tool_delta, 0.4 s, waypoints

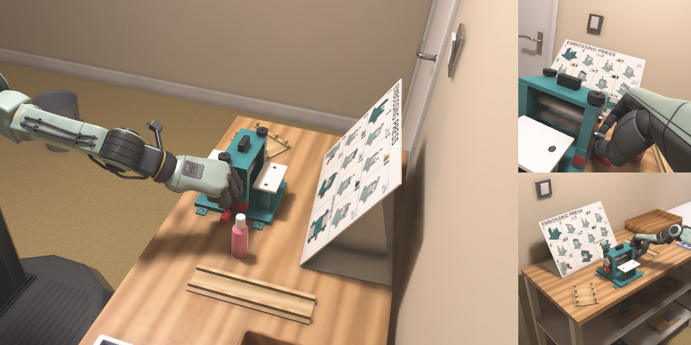R -32 697 813, 39 87 31, 91 -31 -26, 6, tips 19 38 148, 21 72 150, 8 54 76, -13 52 67. Camera 774, 3 61 79, 100 -5 0

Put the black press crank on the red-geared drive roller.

R509499504500501499494t504535485i507465483m500499500r500499500
